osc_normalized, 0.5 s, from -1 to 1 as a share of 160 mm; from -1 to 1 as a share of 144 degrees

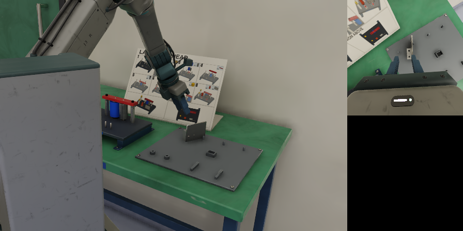R 226 -580 121, -4 -50 -87, -100 7 0, 34. Base. Camera -563 118 497, 72 -60 -36, -62 -78 5

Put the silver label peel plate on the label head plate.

[-0.148, -0.142, -0.151, 0.000, 0.000, -0.016, 0.38, 0.000, 0.000, 0.000]
